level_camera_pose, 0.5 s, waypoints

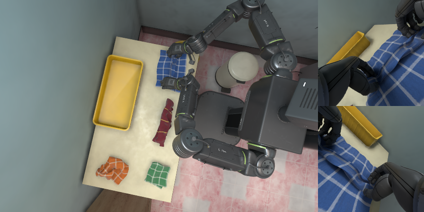R 84 983 362, -1 100 0, -98 -1 18, 21, tips 13 23 104, 17 56 105, 3 57 105, -10 51 102, -24 53 92. L 54 983 205, -1 100 1, 96 1 -28, 23, tips 13 -23 103, 18 -57 105, 3 -60 105, -11 -54 102, -23 -55 91. Base. Camera 995, 0 100 8, 100 0 0
R521746340499600500402499518021t500500500i500500500m500500500r500500500l500500500 L514746301499600501596501472023t500500500i500500500m500500500r500500500l500500500 B500500500

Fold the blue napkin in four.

R521743340500600500401500517062t500474501i501525502m500524501r499526502l499521500 L514743301500600500596500471062t500525502i500475502m500480502r500476503l498479499
